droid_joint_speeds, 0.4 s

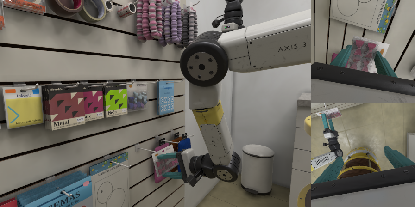R joints -6 15 -2 105 -10 61 9, 541 -158 1062, 0 0 -100, 0 -100 0, 110. L joints 11 89 16 100 -3 -81 65, 718 61 659, 96 0 -29, 29 3 96, 62. Camera 280 621 1009, 64 -76 -14, -76 -65 -2

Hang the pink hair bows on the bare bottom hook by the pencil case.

[0.00, 0.00, 0.00, 0.00, 0.00, 0.00, 0.00, 0.00, 0.00, 0.02, -0.01, -0.12, -0.03, 0.12, 0.01, 0.48]
